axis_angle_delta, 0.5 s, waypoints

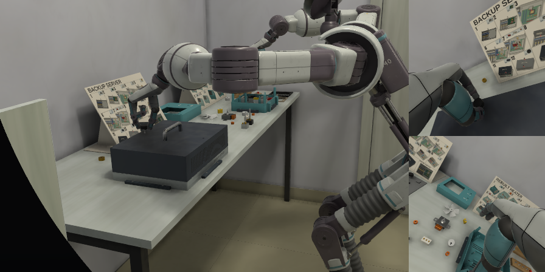R 581 -464 1014, 0 0 -100, 100 0 0, 119, tips 21 -28 143, 30 144 145, 6 145 145. L 764 353 928, 3 2 -100, -96 -27 -4, 10, tips 22 -37 153, 23 -79 155, 9 -56 79. Base. Camera -32 1628 1325, 38 -88 -29, -92 -39 -4

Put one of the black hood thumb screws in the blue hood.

right position: 0.0 0.0 0.0; thumb: 0.0 0.0 0.0; middle: 0.0 -0.1 0.1
left position: -0.1 0.1 -1.0; gripper: 0.0; thumb: 0.1 -0.8 -0.2; index: 0.1 0.9 -0.2; middle: 0.0 0.0 0.0
base: 0.0 0.0 0.0
